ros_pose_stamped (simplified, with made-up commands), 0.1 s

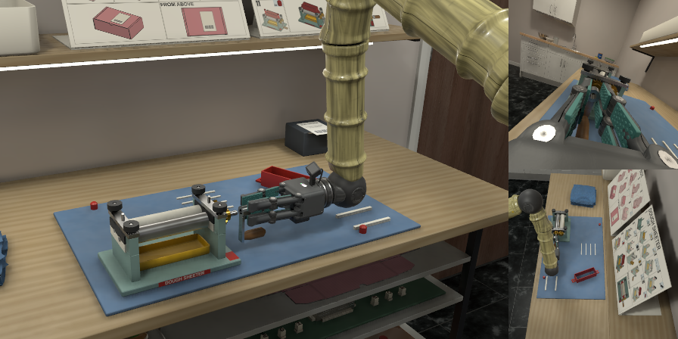R 359 -718 93, 97 23 0, 23 -97 3, 17. Base. Camera 653 220 562, -28 -89 -37, -96 29 3
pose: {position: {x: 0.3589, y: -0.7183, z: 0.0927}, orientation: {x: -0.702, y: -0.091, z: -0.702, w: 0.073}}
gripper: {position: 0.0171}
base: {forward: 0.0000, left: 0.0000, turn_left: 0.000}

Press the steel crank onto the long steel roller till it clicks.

pose: {position: {x: 0.3634, y: -0.7175, z: 0.0920}, orientation: {x: -0.703, y: -0.091, z: -0.702, w: 0.073}}
gripper: {position: 0.0094}
